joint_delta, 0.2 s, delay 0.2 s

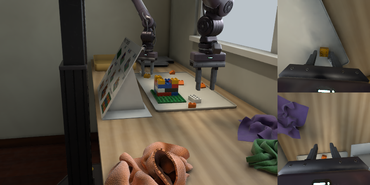R joints 59 73 -94 106 -60 -18 31, 355 -347 136, 0 0 -100, -100 3 0, 40. L joints 63 66 -123 102 -34 -20 -8, 289 341 39, 0 0 -100, -81 58 0, 45. Torso joints 868. Base. Camera -33 -1217 394, 16 94 -29, 99 -17 1

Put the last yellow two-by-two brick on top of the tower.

L482481500475517505498460 B500500500
